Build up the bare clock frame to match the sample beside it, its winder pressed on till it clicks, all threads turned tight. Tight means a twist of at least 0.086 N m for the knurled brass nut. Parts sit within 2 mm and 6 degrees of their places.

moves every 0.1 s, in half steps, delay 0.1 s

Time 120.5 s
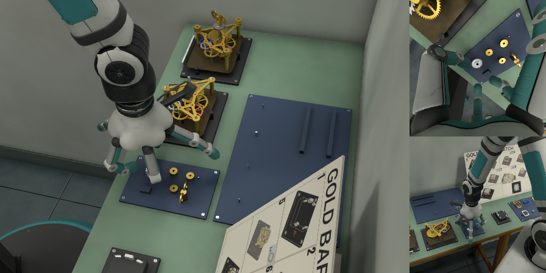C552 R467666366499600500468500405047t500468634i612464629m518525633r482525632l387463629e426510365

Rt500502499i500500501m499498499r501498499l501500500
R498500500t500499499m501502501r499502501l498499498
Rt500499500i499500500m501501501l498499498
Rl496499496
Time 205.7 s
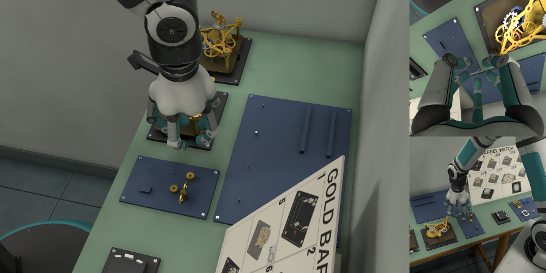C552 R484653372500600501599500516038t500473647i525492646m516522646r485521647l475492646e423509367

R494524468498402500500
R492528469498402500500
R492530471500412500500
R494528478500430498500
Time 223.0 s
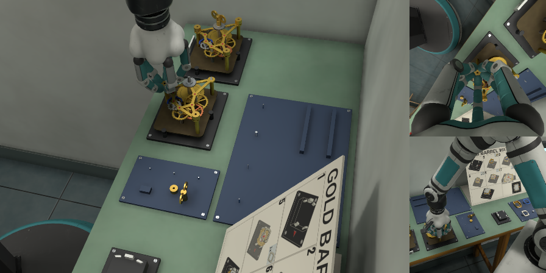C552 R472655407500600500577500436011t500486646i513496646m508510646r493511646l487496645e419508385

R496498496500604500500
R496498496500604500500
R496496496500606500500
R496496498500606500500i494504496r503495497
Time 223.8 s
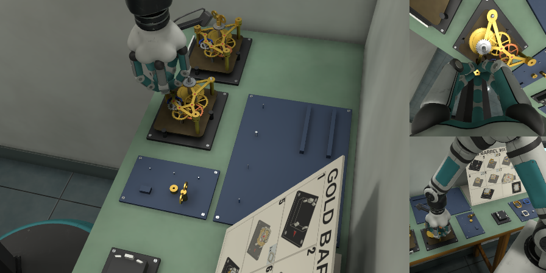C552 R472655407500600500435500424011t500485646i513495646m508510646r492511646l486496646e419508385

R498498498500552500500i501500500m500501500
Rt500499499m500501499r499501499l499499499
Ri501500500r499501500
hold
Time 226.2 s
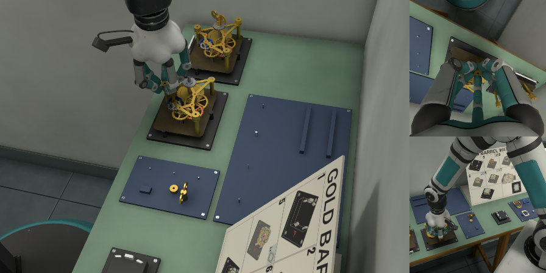C552 R472655407500600500553500585016t500483645i515494645m509512646r491513646l485495645e419508385

R498498496500396500500
R498498498500396500500m499498499
R498498498500394500500
R498498498500394500500
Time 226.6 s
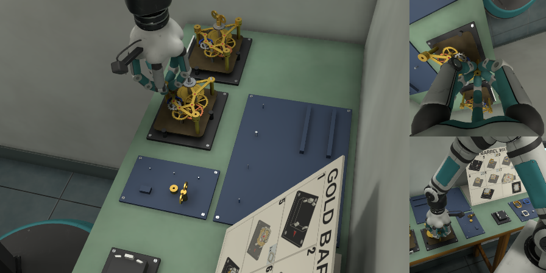C552 R472655407500600500477500597015t500483645i515494645m509511645r491513646l485495645e419508385

R500498496500396500500
R500498498500396500500m499499500r502499499
R498498498500396500500
R498498498500396500500t500499501i501501501m501502501r500501500l499500501
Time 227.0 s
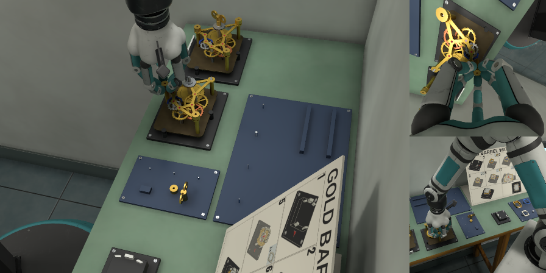C552 R472655407500600500415500552014t500483645i515494645m508510645r492512645l484495645e419508385

R500498498500396498500t500502501i498502501m501503501r498501501l502501501
R500500498502398500500t500503501l498500501
R498498496500430500500t500504500i497501500m501502501r499501501
R498498496500472500500t500502499i496501498m497496499r502497499l504501498
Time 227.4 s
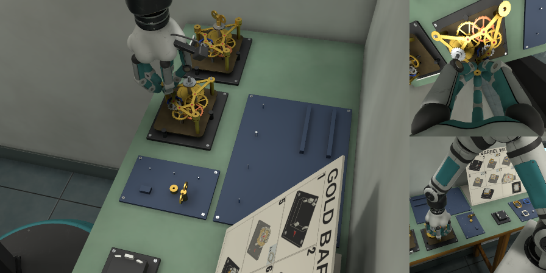C552 R472655407500600500401500486016t500485647i513496647m509513646r490513646l483495646e419508385

Rt500504497i493502496m495493496r505493496l509503496
Rt500502498i496501498m497495498r503496498l506502498
R498498498500504500500t500503498i496501497m498497498r502497498l505502498
R498498498500536500500
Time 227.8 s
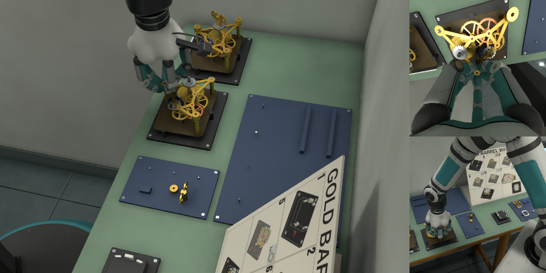C552 R472655407500600500401500485011t500485646i512496646m507510645r492511645l485495646e419508385

R498498498500578500500
R498498498500600498500t500504498i495502497m497497498r502496498l507501497
R498498498500604498500i494503497m497496497r503495497l508501496
R498498498500604500500t500505498i493503497m496495497
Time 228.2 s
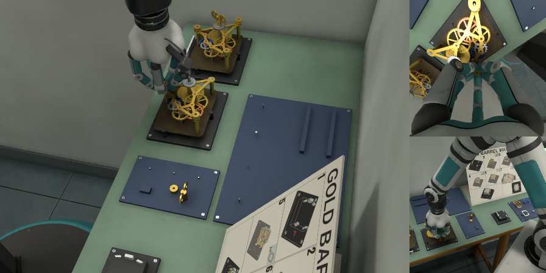C552 R472655407500600500413501549011t500486646i512496645m508510645r492511645l486496646e419508385

R498498496502604500500
R500498496500604500500r502494497l508501496
R500498498500604500500t500504498
R498498498500604500500i494501496
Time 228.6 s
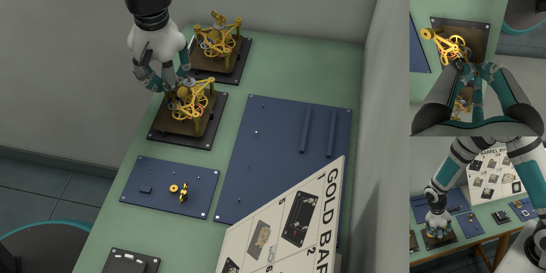C552 R472655407500600500474500596011t500487646i512497646m508510645r492512645l486496646e419508385

R498498496500606500500
R500498496500606500500
R498498496500604500500t500503498m496494496
R498498496500604500500r502493496
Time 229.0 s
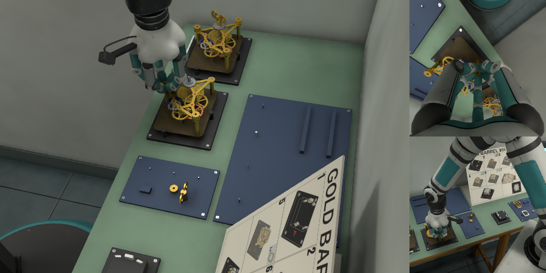C552 R472655407500600500550500587011t500487646i512496645m508510646r492512645l487496646e419508385

R498498496500604500500
R498498494500604500500
R498498494502606500500r502494497
R496496494502606500500i493502496
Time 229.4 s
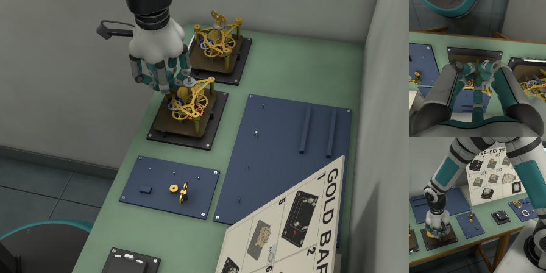C552 R472655407500600500597500525011t500486646i513496646m508510645r493511645l487495645e419508385

R496496496500604500500
R496498496500604500500r501494497
R496498496500604500500
R496498496500604500500
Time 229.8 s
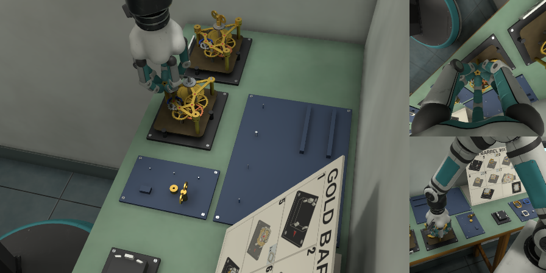C552 R472655407501600500586500449011t500486646i513496646m509510645r493511645l487495645e419508385

R496498496500604500500t501504498m494495496
R496496496500606500500t501504498
R496496496500606500500
R496498496500604500500
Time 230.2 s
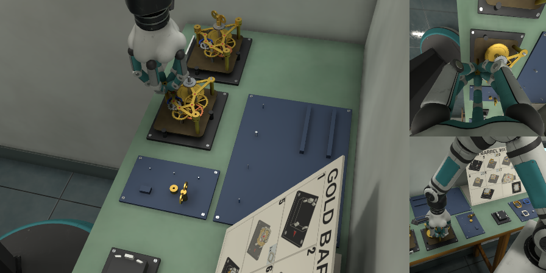C552 R472655407501600500524500403011t500486646i513496646m508510645r492511645l487495645e419508385

R496498496502604500500
R496496498502604500500
R496496498500604500500t500502499i496501498m498498498r501498499l503501498
R498498498500604500500t500501500i500501500m501500500r500501500l500501500
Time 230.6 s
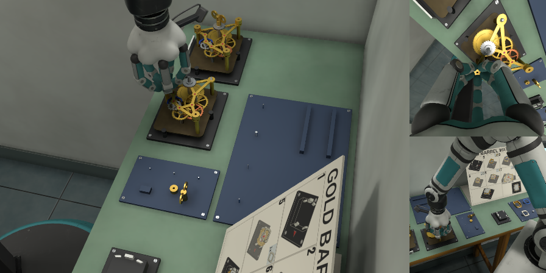C552 R472655407500600500448500414011t500485646i513496646m508509645r492510645l487495646e419508384

R498498498500584500500t500499500i501500500m500501500l499500500
R498498498500544500500m500501500r499500500
R498498498i501500500m500501500r499500500
Rt500500499l500499500
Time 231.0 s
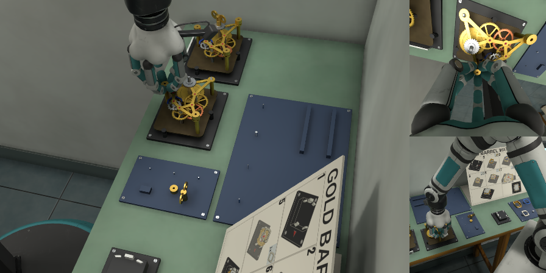C552 R472655407500600500419500441014t500484646i514495646m509511645r492512645l485495646e419508385

hold
R498498498500480500500
R498498498500440500500
R498498498500408500500
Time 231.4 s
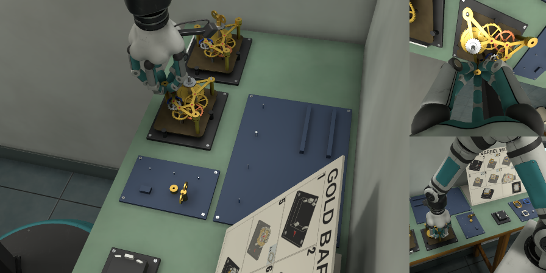C552 R472655407500600500433500426014t500484646i515496646m509511645r491512645l486494646e419508385

R500498496500396500500
R500498498500394500500
R498498498500396500500
R498498498500396500500
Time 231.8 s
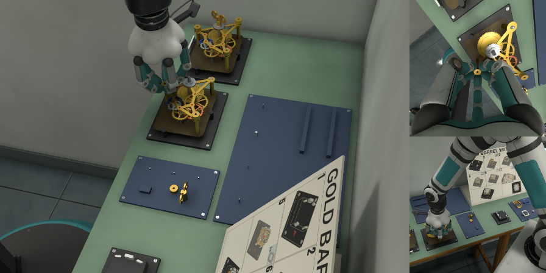C552 R472655407500600500506500400014t500484646i515496646m509511646r491512645l486494646e419508385

R498498498500396500500
R498500498500396502500
R498500498500394502500i500499499m501500499
R498498498500394500500
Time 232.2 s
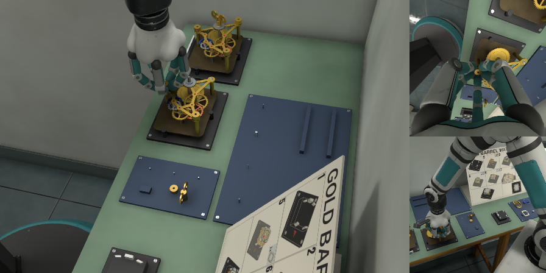C552 R472655407500600500575500434015t500484646i515496646m509512646r491512645l486494646e419508385

R498498498500396500500i499499499
R498498498500396500500m500499500
R498498496500396500500
R498498496500396500500i500501500
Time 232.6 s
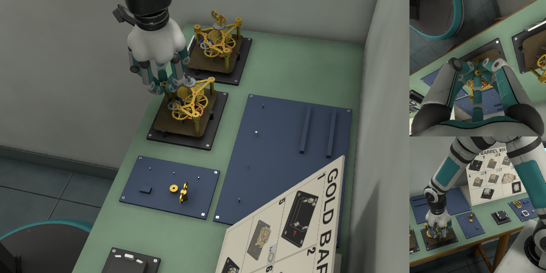C552 R472655407500600500600500507016t500484646i515495645m510513646r491512645l486494646e419508385

R498498498500396500500m499498499
R498498498500396500500m499497499
R498498498500394500500r501499499
R498498498500394500500m499497499
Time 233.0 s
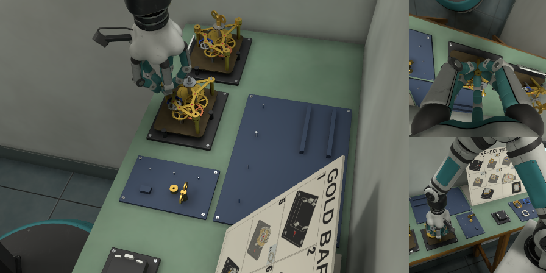C552 R472655407500600500565500576016t500484646i515495645m510512646r490512645l486494646e419508385

R498498498500396500500r502499499
R498498498500396500500m498498499
R498498498500396500500r503499499
R498498496500396500500
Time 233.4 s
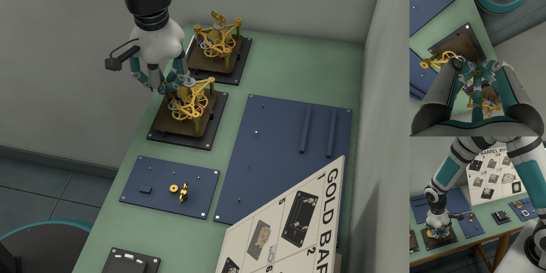C552 R472655407500600500492500600015t500484646i515496645m509511645r491512645l485494646e419508385

R498498496500396500500
R498500498500396500500
R500500498500394500500r503498498
R498498498500394500500l500501499
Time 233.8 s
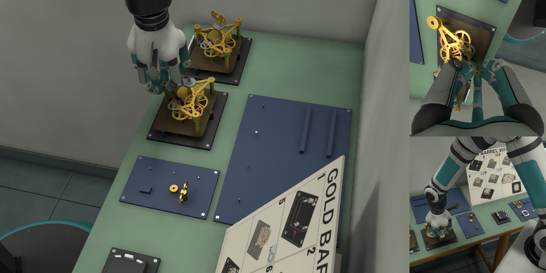C552 R472655407500600500424500565014t500484646i515496645m509511645r492512645l485494646e419508385

R498498496500396500500t500500501i500500501m501502501r499502501l501502500
R498498496500396500500t500503501i497500501m501503501r498503502
R500498498500402500500i497501501l498501501
R498498498500440498500t500501499i498500498m499499499r500499499l502502498
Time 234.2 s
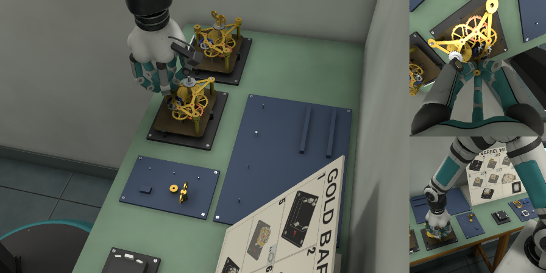C552 R472655407500600500400500493016t500485647i514496647m509513646r491514646l484495647e419508385

R498498498500478498500t500503497i495502496m496494497r503494497l507503496
Rr504494497
R498498498i498501499m498497499r502497499l505501498
R498498498500508500500t500502499
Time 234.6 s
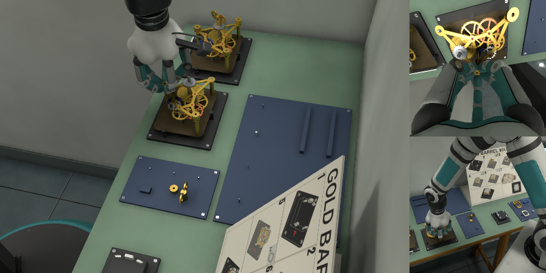C552 R472655407500600500401500483011t500485645i512496645m508510645r492511645l486495646e419508385

R498498498502546500500
R498498498502584500500i497500498m498497498
R498498498500602500500t500503498m497497498r501497498l505502497
R498498498500604500500t500504498i496502497m496496497r502496497l507502496
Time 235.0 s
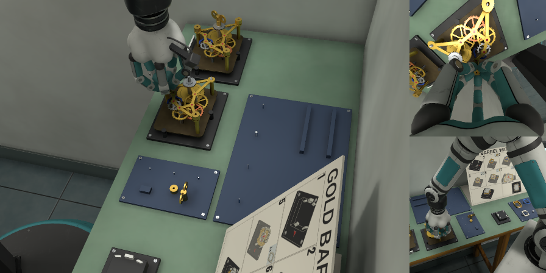C552 R472655407500600500406500535011t500485645i512495645m508509645r492512645l486496646e419508385

R500498498500604500500r502495497l507501496
R500498496500604500500i496502498
R500496496500604500500
R498496496500606500500
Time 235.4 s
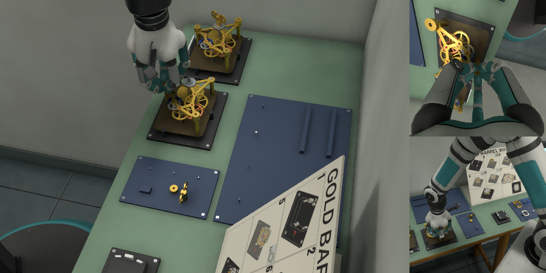C552 R472655407500600500459500591011t500486645i512496645m508510645r492512645l486496645e419508385

R498498496500606500500
R498498496500604500500t500502499r503494497l507500497
R498496496500604500500m495495496
R498496496500604500500
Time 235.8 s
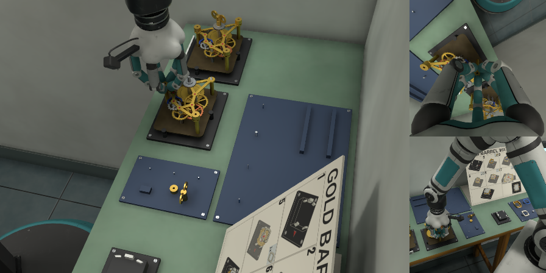C552 R472655407500600500536500593011t500486645i512496645m508510645r492512645l486496646e419508385

R498498494500604500500
R498498494500606500500
R498498494500606500500
R496498494500604500500l506500497
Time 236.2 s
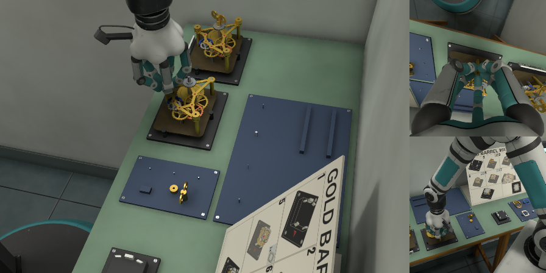C552 R472655407500600500592500540011t500486645i513496645m508510645r493511645l487496645e419508385

R496498496500604500500i496501498
R496498496500604500500
R496498496500604500500m494495496
R496498496500606500500
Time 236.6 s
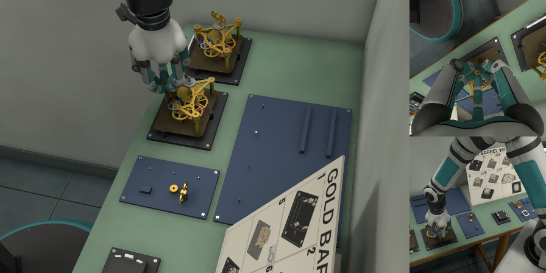C552 R472655407500600500593500463011t500486645i513496645m508510645r493511645l487495645e419508385

R496498496500606500500
R496498496500604500500
R496498496500604500500
R496496496500604500500i496501498
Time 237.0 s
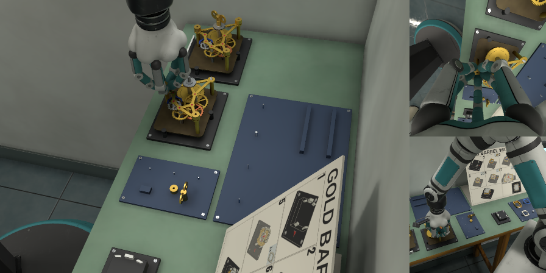C552 R472655407500600500539500408011t500485646i513496645m508509645r493511644l487495645e419508385

R496496496500604500500t501503499
R496498498500606500500
R496498498500606498500t501503498i496501498m495496496r502496497l505501497
R496498498500604498500t500501499i498501499m498498498r501498499l502500499
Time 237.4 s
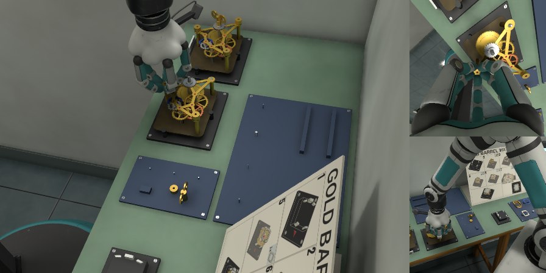C552 R472655407500600500462500408011t500485646i513495645m508509645r493510644l487495646e419508385

R498496498500604500500t500499500i501500500m500501500r500501500l501500500
R498496498500578500500m500501500l499500500
R498498498500534500500t500499500i501500500m500501500r499501500
hold
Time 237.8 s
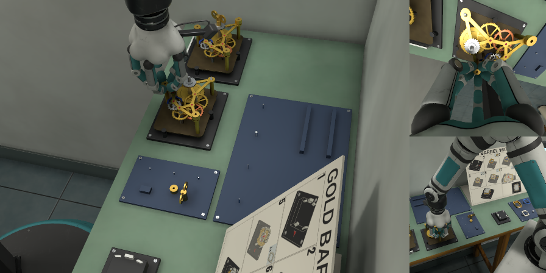C552 R472655407500600500420500441013t500483646i514495646m508510645r492512644l485495646e419508385

hold
R500498498502494500500
R498498498502456500500r500499500
R498498498500416500500
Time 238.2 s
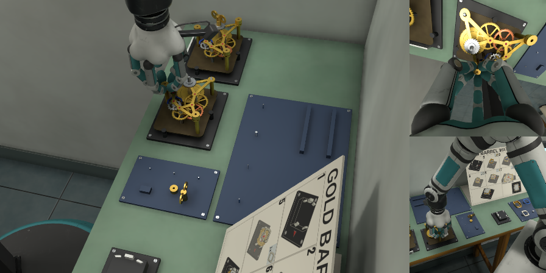C552 R472655407500600500428500430014t500483646i514495646m508511645r492512645l485495646e419508384

R498498498500398500500
R498500498500396500500
R498500498500396500500
R498498498500396500500
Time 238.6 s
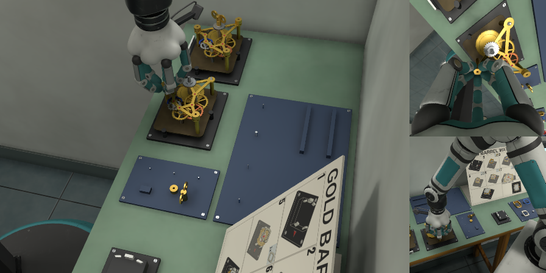C552 R472655407500600500498500400014t500483646i515495646m508511645r492511645l485495646e419508385

R500498498500396500500i499500499
R498498498502396500500m501499500
R498498498502394500500i498500499
R498498498500394500500
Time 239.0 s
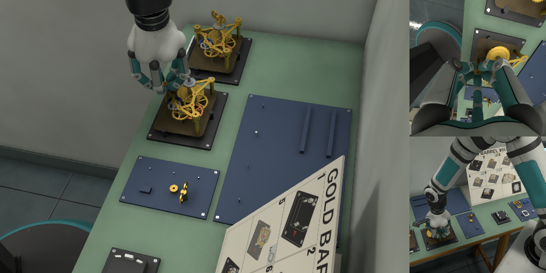C552 R472655407500600500570500428015t500483646i515495645m509512645r492511645l485495646e419508384

R498498498500396500500m500498499
R498498498500396500500
R498498498500396500500i498500499r501500500
R498498498500396500500m499497499
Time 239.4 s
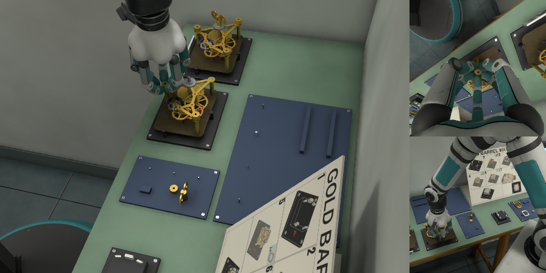C552 R472655407500600500600500499015t500483646i515495645m510512645r491511645l485495646e419508385

R498498498500396500500
R498500498500396500500
R498500498500394500500
R498498496500394500500m498497498r502500499
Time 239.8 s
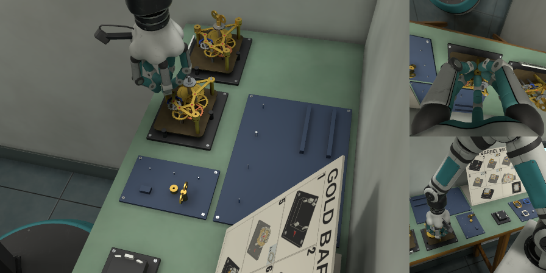C552 R472655407500600500571500570015t500483646i514495645m510511645r491512645l485495646e419508385

R498498496500396500500i499500500
R496498496500396500500i500500501r502499498
R496498498500396500500m499496498
R498498498500396500500
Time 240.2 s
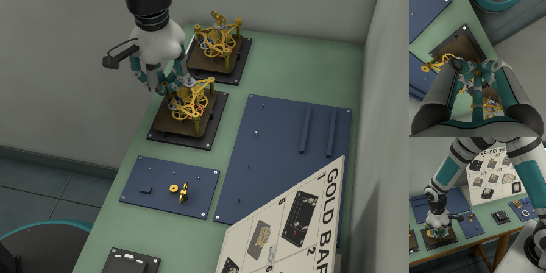C552 R472655407500600500500500600015t500483646i514495646m509511645r491512645l485495646e419508385

R498498496500394500500t500500501i501500501m501501501r499502502l500500501
R498498496500394500500t500504501i498501501m501503502r498503502l499500501
R498498498500398500500
R500498498500432498500t500502499i497502498m498499499r501497499l504502498
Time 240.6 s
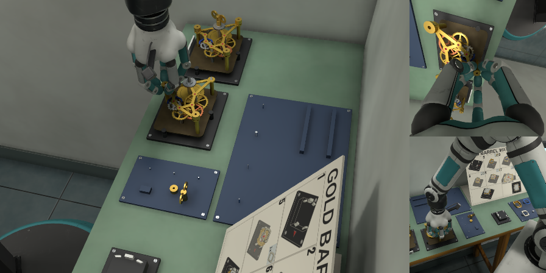C552 R472655407500600500429500571016t500486647i513495647m510512646r490515646l484494647e419508385

R500498498500474498500t500505496i491503494m494492495r506492495l511504494
R498498498500494500500t500509493i487505490m491487491r509487491l516506490
Rt500507495i490503493m493491493r507491493l513505492
Rt500505497i492503495m495494495r505492495l511504493
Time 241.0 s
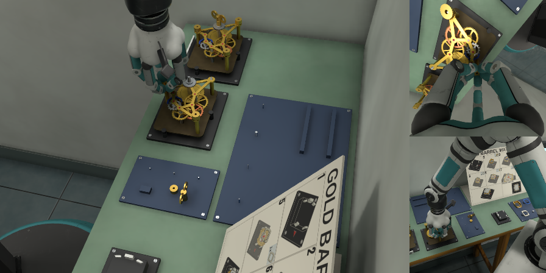C552 R472655407500600500421500562010t500487645i511497644m507509644r492512645l486495646e419508385

Ri492502495
Rm495494496
hold
hold
R498494498
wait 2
R498496498500544500500
R498496498500588500500
R498496498500604500500i491503495m494494495r505491495l513503493
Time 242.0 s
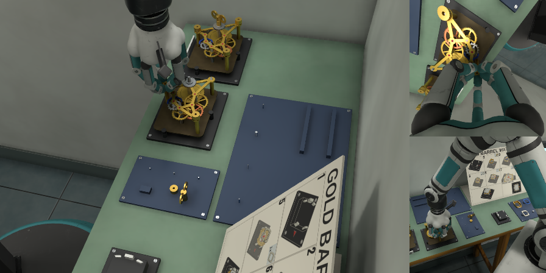C552 R472655407500600500437500578010t500487645i511496644m508509644r492512645l486495646e419508385

R498496498500604500500t500507496i489504493m492492493r506489493l516504491
R500496498500604500500t500508495i487504492m491490492r508487491l518505489
R500498496500606500500l517505489
R498498496500606498500
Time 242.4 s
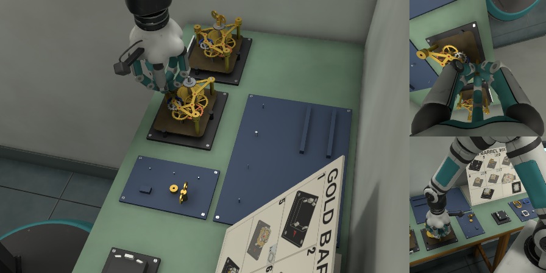C552 R472655407500600500511500599010t500488645i510496644m508509644r492511645l487494645e419508385

R498496496500604498500i487505491m490490491r507487491
R498496496500604500500m489491491l515506490
R500498496502604500500
R498498496502604500500
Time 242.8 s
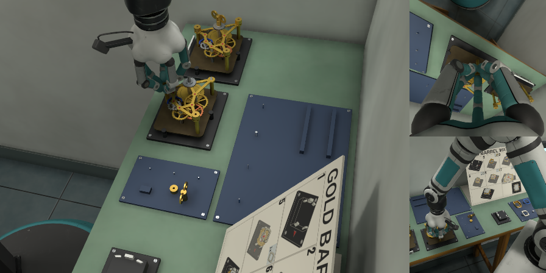C552 R472655408500600500578500562010t500488644i510496644m509509644r492512645l488494645e419508385

R498496494500606500500l514507490
R498496494500606500500
R498496494500604500500m488490491r506487491l514507491
R498496494500604500500
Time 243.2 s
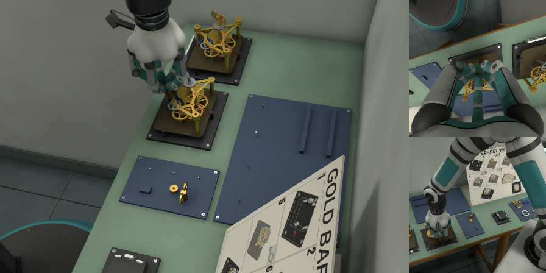C552 R472655408500600500599500488010t500488644i511496645m509509644r492512644l489494644e419508385

R496496494500604500500i486506491l513507491
R496496494500606500500r506487492
R496498494500606500500
R496498494500604500500
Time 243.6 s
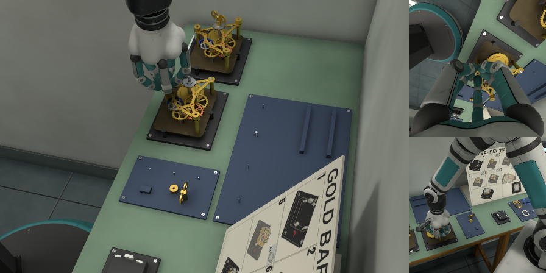C552 R472655408500600500561500421010t500488644i511496645m509509644r492511644l488494645e419508385

R496496494500604500500
R494496494500604500500
R494498494502604500500t501507496m488491491r506488492l514509490
R494498496502606500500
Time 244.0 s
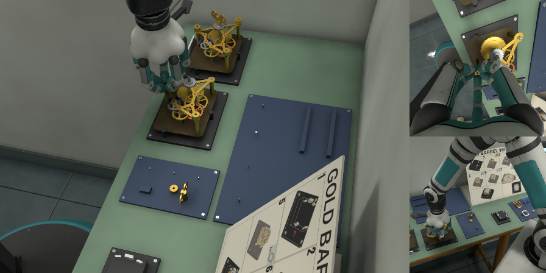C552 R472655407501600500487500401009t500487644i511495645m509508644r492511644l488494645e419508385

R494496496500606502500
R494496496500602502500
R494498496500568500500t501507496i487508490m487492491l515506490
R494498496500528500500
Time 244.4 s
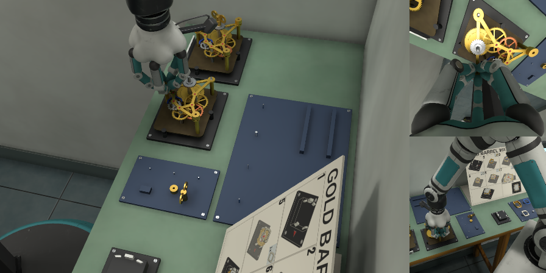C552 R472655407500600500423500436010t500487645i510493644m509508644r493512644l487496645e419508385

Rt501507496i488510491r503486493l516503491
hold
Rt501507497i489507493m491493494r504490494l514502492
Rt500503498i496504497m496497498r501495497l506502496
Rt500500499i500499500m501500501r500501500l500501500
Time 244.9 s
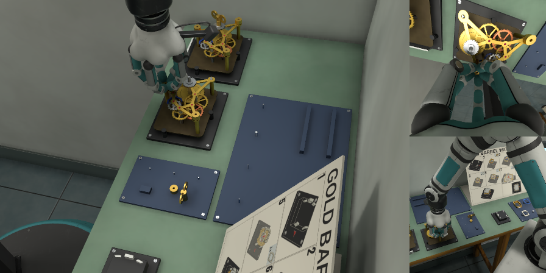C552 R472655407500600500419500441009t500486645i510494644m507508643r494511644l486495646e419508384

Rt500500499i500499500m501501500
Rt500500499i500500499m501501500r499501500l500500499
Rt500500499i500500499m500501499l499500499
Rt500498500i502500499m501502500r498502500l498500499
